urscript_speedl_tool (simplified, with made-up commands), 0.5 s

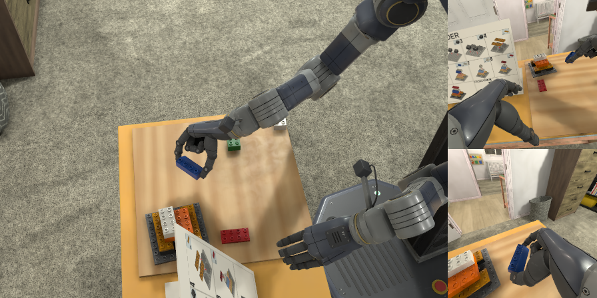R -80 1020 696, -35 82 -44, -78 0 62, 39, tips 15 8 125, 15 81 125, 6 44 64, -10 41 57, -21 41 52. L 167 984 493, -16 91 39, 92 0 38, 96, tips 15 12 123, 21 -106 124, 4 -106 125, -13 -107 122, -28 -104 102. Base. Camera 1103, 0 81 59, 100 0 0

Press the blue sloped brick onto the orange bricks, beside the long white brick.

right: speedl(in_tool([0.121, -0.088, 0.031, -0.40, 0.01, 0.57]), a=5)
right: rq_move(189)
right: set_thumb([0.000, 0.000, 0.000])
right: set_index([0.000, 0.000, 0.000])
right: set_middle([0.000, 0.002, -0.003])
right: set_ring([-0.001, 0.005, -0.003])
right: set_little([0.000, 0.000, 0.000])
left: speedl(in_tool([-0.001, 0.000, 0.000, 0.00, 0.00, 0.00]), a=5)
left: rq_move(0)
left: set_thumb([0.000, 0.000, 0.000])
left: set_index([0.000, 0.000, 0.000])
left: set_middle([0.000, 0.000, 0.000])
left: set_ring([0.000, 0.000, 0.000])
left: set_little([0.000, 0.000, 0.000])
set_base([0.000, 0.000, 0.000])
